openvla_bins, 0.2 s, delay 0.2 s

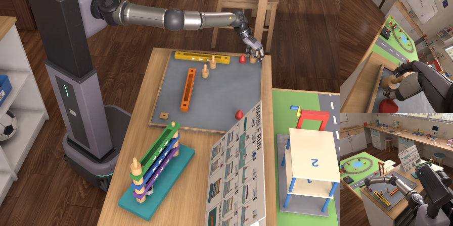R 384 -258 1791, 4 70 71, 82 38 -42, 42, tips 13 12 105, 19 66 105, 4 66 105, -9 34 56. Base. Camera 1961, -3 -70 -71

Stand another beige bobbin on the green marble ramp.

128 128 128 128 128 128 39 129 129 128 128 124 128 128 126 128 128 128 128 128 128 128
